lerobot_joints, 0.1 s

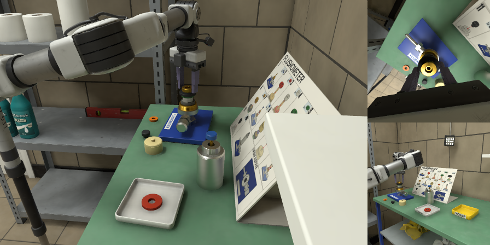R joints 14 107 -89 89 -73 90 23, 704 297 149, 1 1 -100, 80 -60 0, 50. Torso joints 569. Base. Camera 786 -557 477, -10 88 -47, 99 11 -1
{"j1.pos": 13.5, "j2.pos": 107.0, "j3.pos": -89.2, "j4.pos": 89.3, "j5.pos": -73.2, "j6.pos": 90.5, "j7.pos": 22.9, "grip.pos": 45, "t1.pos": 569.1, "forward.pos": 0.0, "left.pos": 0.0, "turn_left.pos": 0.0}

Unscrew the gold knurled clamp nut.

{"j1.pos": 13.3, "j2.pos": 109.3, "j3.pos": -91.5, "j4.pos": 89.1, "j5.pos": -71.1, "j6.pos": 88.6, "j7.pos": 50.2, "grip.pos": 45, "t1.pos": 569.1, "forward.pos": 0.0, "left.pos": -0.1, "turn_left.pos": 0.0}
